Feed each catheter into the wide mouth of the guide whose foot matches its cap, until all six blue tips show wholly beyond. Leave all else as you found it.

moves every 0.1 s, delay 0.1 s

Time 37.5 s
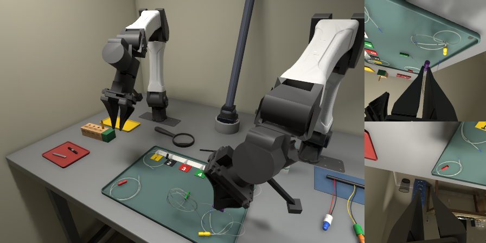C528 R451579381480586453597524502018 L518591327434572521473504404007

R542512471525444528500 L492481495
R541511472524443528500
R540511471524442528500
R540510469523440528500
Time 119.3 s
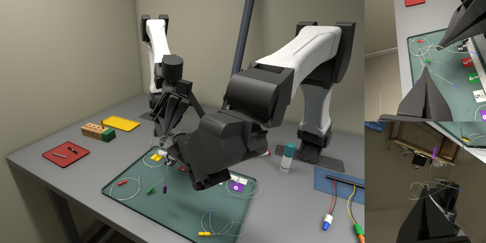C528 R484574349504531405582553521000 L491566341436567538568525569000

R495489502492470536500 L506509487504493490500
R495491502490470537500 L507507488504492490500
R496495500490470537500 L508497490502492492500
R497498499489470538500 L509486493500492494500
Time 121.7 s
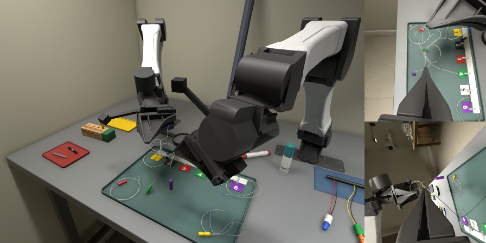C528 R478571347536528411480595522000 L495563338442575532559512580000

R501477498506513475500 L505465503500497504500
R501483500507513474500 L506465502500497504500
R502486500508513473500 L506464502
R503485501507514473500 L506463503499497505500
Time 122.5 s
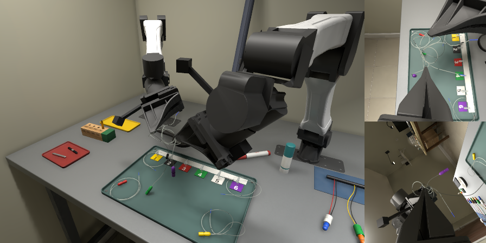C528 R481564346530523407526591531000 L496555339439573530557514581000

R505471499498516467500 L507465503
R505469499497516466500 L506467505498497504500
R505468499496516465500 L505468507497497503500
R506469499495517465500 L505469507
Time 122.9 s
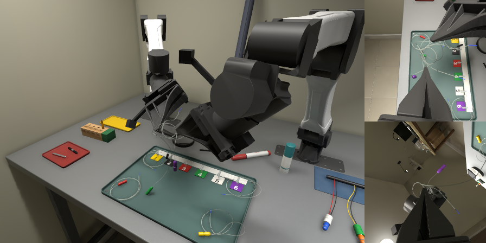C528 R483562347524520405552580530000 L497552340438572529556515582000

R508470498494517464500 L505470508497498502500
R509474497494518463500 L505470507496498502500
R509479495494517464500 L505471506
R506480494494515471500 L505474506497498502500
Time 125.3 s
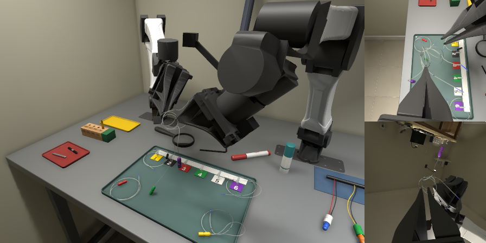C528 R486554352511512401586549516009 L497546341435571527554518582000

R498493513521496532500
R498494510524495535500
R496497508525495537500
R496504507527494539500
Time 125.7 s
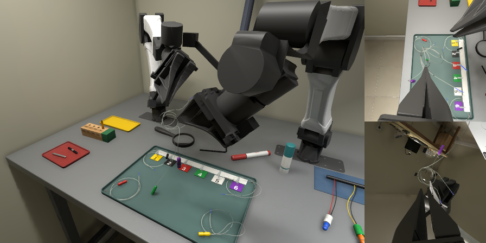C528 R488548355512526404571565526009 L497546341435571527554518582000

R497510506528493539500
R498512506528491538500
R498509505526490537500
R499505503525489536500
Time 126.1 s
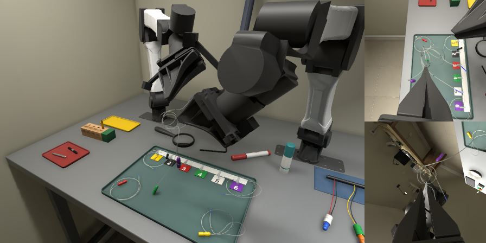C528 R489546354507546412547576544009 L497546341435571527554518582000

R500503501524488534500
R501503500523487533500
R500504500521488530500
R498505502519489527500
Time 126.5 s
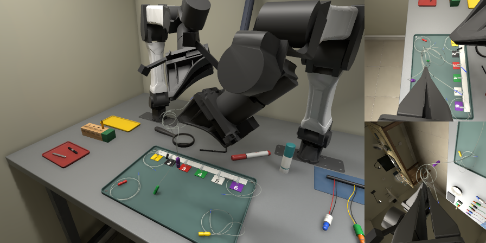C528 R491544351502562421521577560009 L497545341435571527554518582000

R497507504516492521500
R496506505512494516500
hold
hold
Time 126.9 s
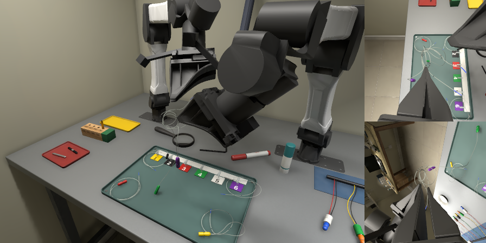C528 R491545351497570429505571570009 L497545341435571527554518582000

hold
hold
hold
hold
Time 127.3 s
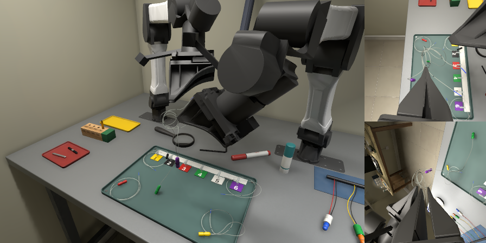C528 R491545352496572431502569572009 L497545341435571527554518582000

hold
R500501497505494501497
R500502495508489500500
R500501494511483498500
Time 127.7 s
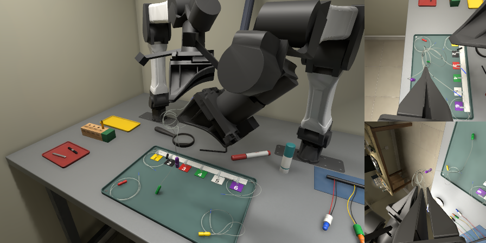C528 R490545352496573431501569573002 L497545341435571527554518582000

R502502494513478497507
R503502495514475496500
R506504497514473496500
R507505498514472495500
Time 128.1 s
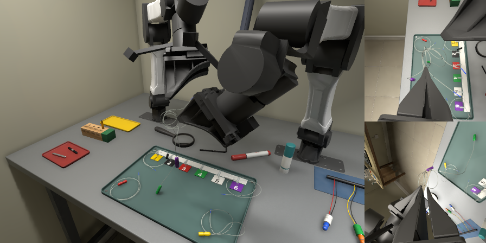C528 R489543349507577437492564577007 L497545341435571527554518582000

R508506499513472495500
R508507498511473494500
R509508497509475493500
R512508493505479494500
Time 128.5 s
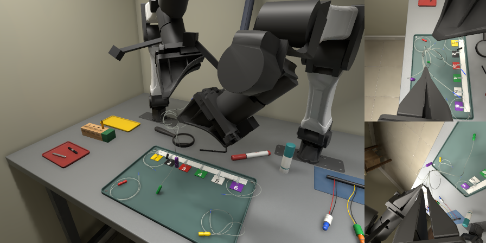C528 R488542347522581446479558578007 L497545341435571527554518582000

R513509489502484495500
R513514489502490497500
R510519491503495499500
R507518493503498500500
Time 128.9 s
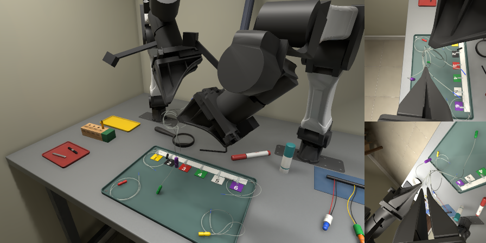C528 R490544345531582451471557577007 L497545341435571527554518582000

R505514494
hold
hold
R504513496503499500500
R505514498504499501500
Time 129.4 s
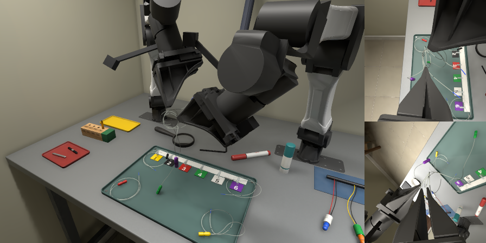C528 R491546345531582452471556577007 L497545341435571527554518582000

R506515498
R508514498
R508509496502499500500
R507504494501499500500
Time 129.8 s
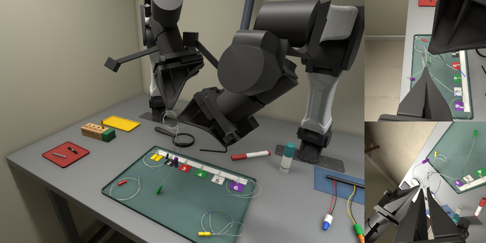C528 R492547345531583453470555578007 L497545341435571527554518582000

R506504492
R505505492
R505504493
R505503495500499500497
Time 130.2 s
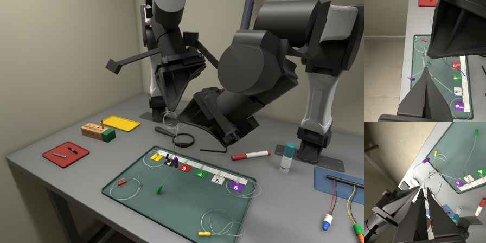C528 R492547344531583454470555578007 L497545341435571527554518582000

hold
hold
R504502495500499500508
hold
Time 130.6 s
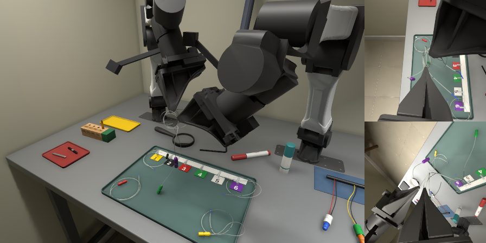C528 R492548344531583454470555578000 L497545341435571527554518582000

hold
hold
hold
hold
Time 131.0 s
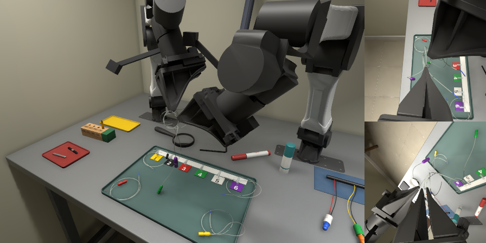C528 R492548344531583454470555578006 L497545341435571527554518582000

R504503495
R504503494
R504504493501500500500
R504505493
R504505493
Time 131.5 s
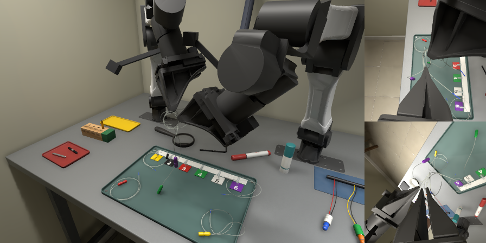C528 R493548344531583454470555578006 L497545341435571527554518582000

hold
R504503496
hold
hold
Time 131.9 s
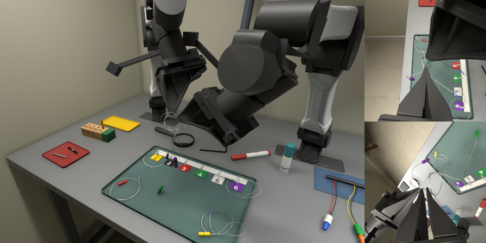C528 R493548343531583454470554578006 L497545341435571527554518582000

hold
hold
hold
R502497500499499500500
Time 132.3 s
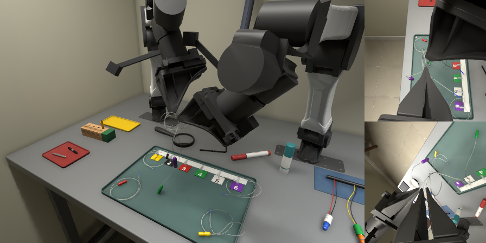C528 R493548343531583454470554578006 L497545341435571527554518582000

R501493504
R501491506498500500500
R501490507
R502490507498499500500
R504491507
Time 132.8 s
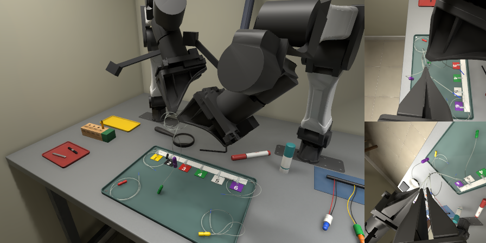C528 R493548343531583454470554578006 L497545341435571527554518582000

R505495502499499500500
R506500497500499500500
R505502495
R505503495
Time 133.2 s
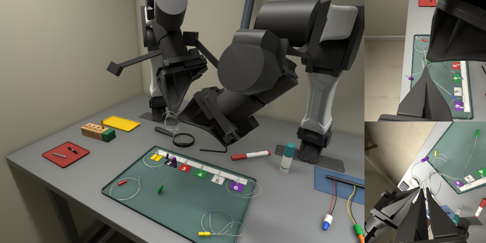C528 R493548343531583454469554578006 L497545341435571527554518582000

hold
hold
R504503495
hold
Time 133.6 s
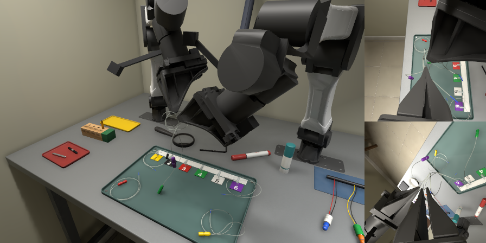C528 R493548343531583454469554578006 L497545341435571527554518582000

hold
hold
R503497500
R502492504498500500500
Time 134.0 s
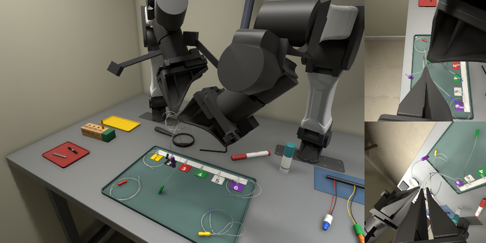C528 R493548343531583454469554578006 L497545341435571527554518582000

R502490507
R502488508
hold
hold
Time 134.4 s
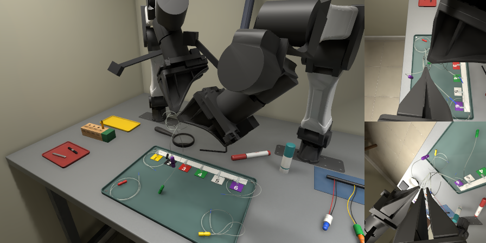C528 R494548343532583454469555578006 L497545341435571527554518582000

hold
hold
hold
hold
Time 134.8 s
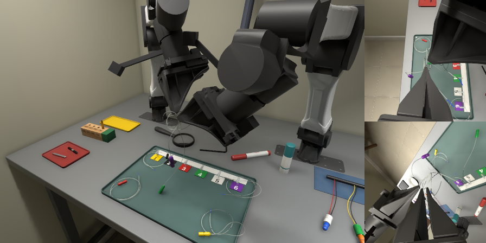C528 R494548343532583454469555578006 L497545341435571527554518582000

hold
hold
R499488508
hold
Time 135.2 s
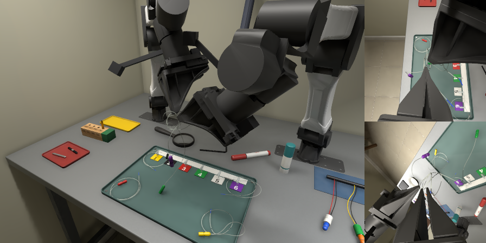C528 R494548343532583454469555578006 L497545341435571527554518582000

R498488509
R497487510
hold
hold
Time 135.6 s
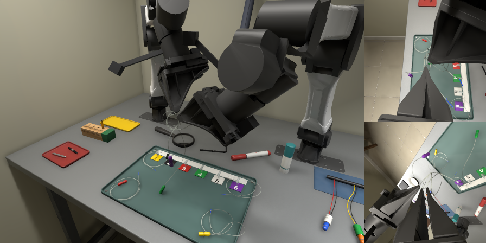C528 R494548344532583454469555578006 L497545341435571527554518582000

hold
hold
hold
hold
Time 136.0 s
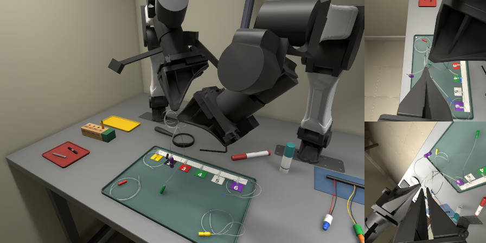C528 R494547344532583453469555577006 L497545341435571527554518582000

hold
hold
hold
hold
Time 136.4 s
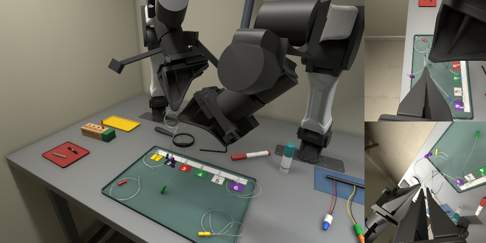C528 R494547344532583453469555577006 L497545341435571527554518582000

hold
R498496508500501500500
R498500507502500500500
R499504506503500501500
